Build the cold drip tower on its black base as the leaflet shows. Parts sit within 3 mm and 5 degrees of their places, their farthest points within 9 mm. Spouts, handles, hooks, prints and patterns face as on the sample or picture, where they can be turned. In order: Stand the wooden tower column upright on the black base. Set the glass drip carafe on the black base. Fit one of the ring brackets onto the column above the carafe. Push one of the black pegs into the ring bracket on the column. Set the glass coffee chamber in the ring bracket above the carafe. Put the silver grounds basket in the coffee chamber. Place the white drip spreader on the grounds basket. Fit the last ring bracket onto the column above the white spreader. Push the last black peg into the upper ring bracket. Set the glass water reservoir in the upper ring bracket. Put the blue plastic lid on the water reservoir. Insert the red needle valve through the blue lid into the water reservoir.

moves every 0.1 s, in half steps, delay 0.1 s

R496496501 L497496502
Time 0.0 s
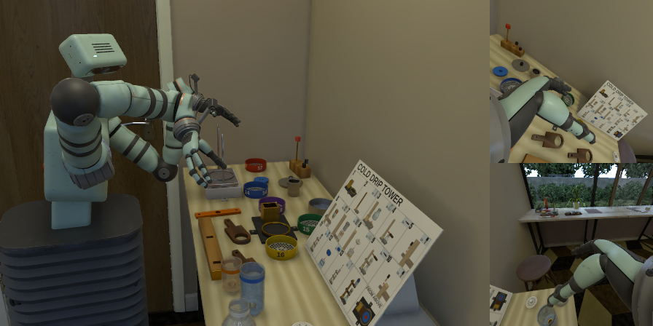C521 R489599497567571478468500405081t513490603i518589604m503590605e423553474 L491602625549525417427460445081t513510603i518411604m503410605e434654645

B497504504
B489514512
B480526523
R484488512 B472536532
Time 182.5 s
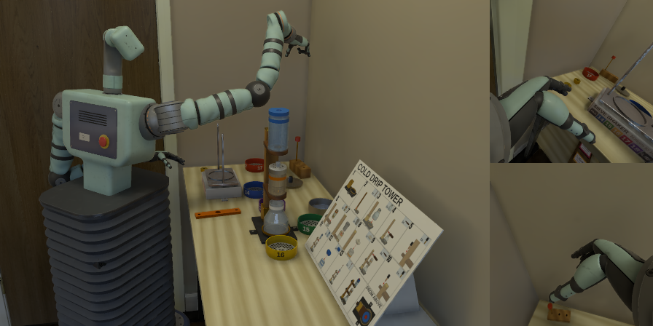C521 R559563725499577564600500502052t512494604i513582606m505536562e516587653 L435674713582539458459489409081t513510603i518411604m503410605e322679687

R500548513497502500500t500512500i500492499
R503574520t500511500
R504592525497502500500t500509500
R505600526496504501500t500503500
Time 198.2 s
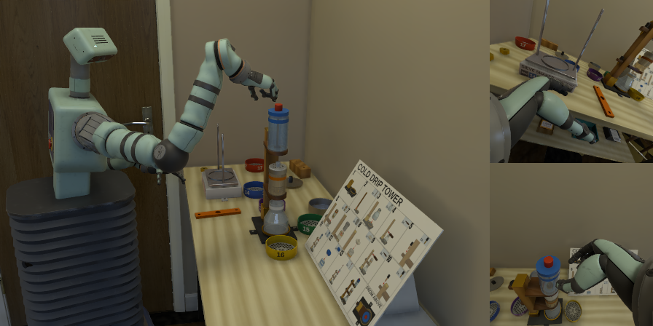C521 R518575579515578561597501475025t512514604i513565606m506537562e456604540 L437674666545539420416489447081t513510603i518411604m503410605e329679707

R443496458e463508465
R460496470
R479496486
R490498497
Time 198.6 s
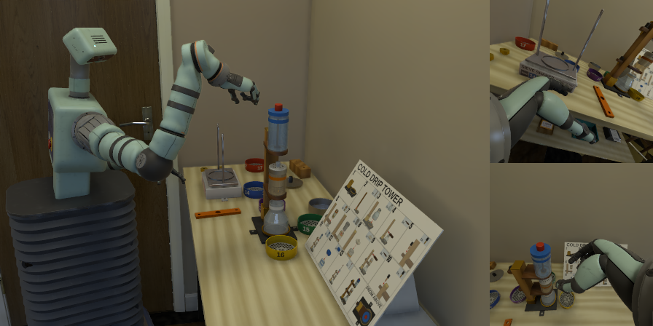C521 R506575569515578561597501476025t512514604i513565606m506537562e447606532 L437674666545539420416489447081t513510603i518411604m503410605e329679707

hold
hold
hold
hold
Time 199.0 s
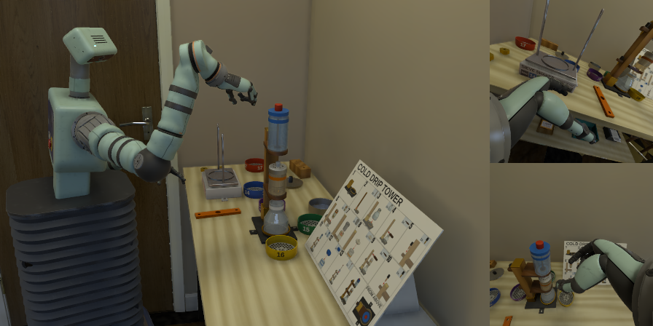C521 R505575569514578561597501476025t512514604i513565606m506537562e447606531 L437674666545539420416489447081t513510603i518411604m503410605e329679707

hold
hold
hold
hold
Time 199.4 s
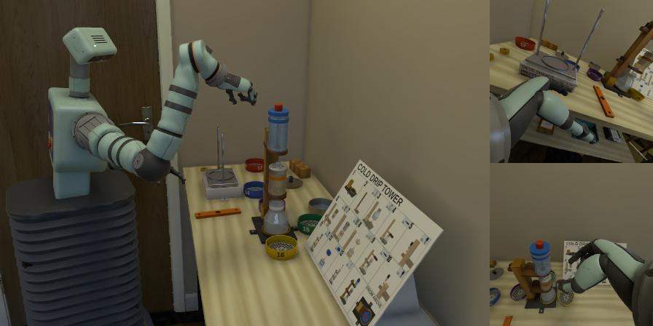C521 R505575569514578561597501476025t512514604i513565606m506537562e447606531 L437674666545539420416489447081t513510603i518411604m503410605e329679707

hold
hold
hold
hold
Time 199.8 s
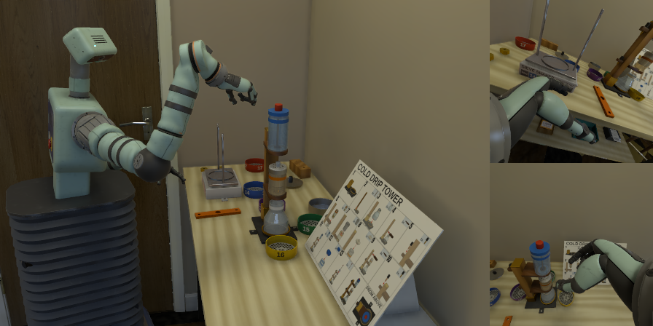C521 R505575569514578561597501476025t512514604i513565606m506537562e447606531 L437674666545539420416489447081t513510603i518411604m503410605e329679707

done
